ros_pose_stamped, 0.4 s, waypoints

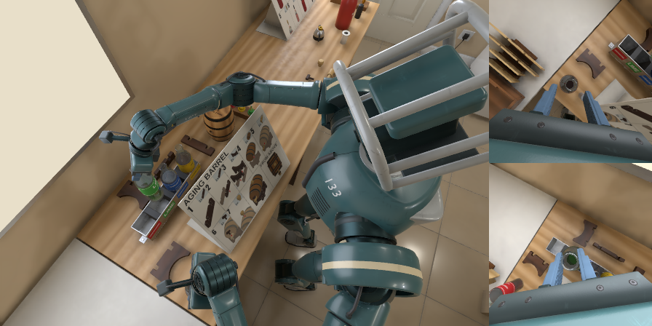R 635 -3 1076, 44 17 -88, 37 -93 0, 27. L 417 266 1033, 38 6 -93, 13 -99 -1, 50. Base. Camera 265 305 1766, 8 -47 -88, -99 -12 -3
right_pose: {position: {x: 0.6355, y: -0.0034, z: 1.0763}, orientation: {x: -0.953, y: -0.181, z: -0.239, w: 0.045}}
right_gripper: {position: 0.0268}
left_pose: {position: {x: 0.4170, y: 0.2662, z: 1.0332}, orientation: {x: -0.979, y: -0.062, z: -0.193, w: 0.016}}
left_gripper: {position: 0.0504}
base: {forward: 0.0000, left: 0.0000, turn_left: 0.000}

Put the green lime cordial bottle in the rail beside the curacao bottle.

right_pose: {position: {x: 0.5980, y: 0.0006, z: 1.0752}, orientation: {x: -0.952, y: -0.189, z: -0.238, w: 0.047}}
right_gripper: {position: 0.0003}
left_pose: {position: {x: 0.4164, y: 0.2657, z: 1.0337}, orientation: {x: -0.979, y: -0.062, z: -0.193, w: 0.017}}
base: {forward: 0.0001, left: -0.0002, turn_left: 0.000}
